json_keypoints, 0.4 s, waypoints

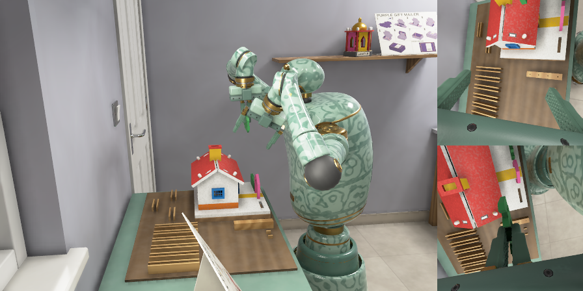R 352 72 1173, -3 -2 -100, -100 1 3, 7. L 358 238 1151, 40 -41 -82, -87 12 -48, 110. Base. Camera 566 1457 1479, -8 -96 -28, -100 9 -3
{"right": {"points": [356.5, 74.9, 1293.3, 366.0, 72.2, 1173.0, 338.7, 72.6, 1173.9]}, "left": {"points": [310.4, 287.1, 1249.8, 301.6, 246.2, 1119.9, 414.7, 230.6, 1182.2]}, "base": [0.0, 0.0, 0.000]}

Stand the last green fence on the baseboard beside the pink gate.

{"right": {"points": [312.4, 91.1, 1151.0, 324.5, 89.7, 1030.9, 297.1, 90.1, 1031.2]}, "left": {"points": [310.7, 286.9, 1249.8, 301.9, 246.0, 1119.9, 414.9, 230.4, 1182.2]}, "base": [0.1, -0.1, 0.000]}
